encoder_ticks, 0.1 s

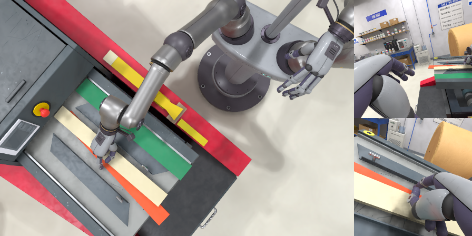R joints 1 50 40 -19 46 24, 759 -333 1012, 16 26 -95, 94 -34 6, 0, tips 36 86 104, 29 124 133, 6 28 84, -11 25 77. L joints -84 -12 121 -63 78 107, 271 41 1275, 41 -32 -85, -91 -20 -36, 106, tips 17 12 136, 28 -115 137, 6 -116 138, -18 -116 134. Camera 580 -147 2075, -5 -4 -100, -48 88 -1
2057,2618,2505,1835,2570,2320,0,36,86,104,29,124,133,6,28,84,-11,25,77,1089,1912,3422,1328,2934,3265,106,17,12,136,28,-115,137,6,-116,138,-18,-116,134

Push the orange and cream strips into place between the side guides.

2057,2618,2507,1835,2568,2320,0,36,86,104,29,124,133,5,27,84,-11,25,77,1089,1912,3422,1328,2934,3265,106,17,12,136,28,-115,137,5,-116,138,-18,-116,134
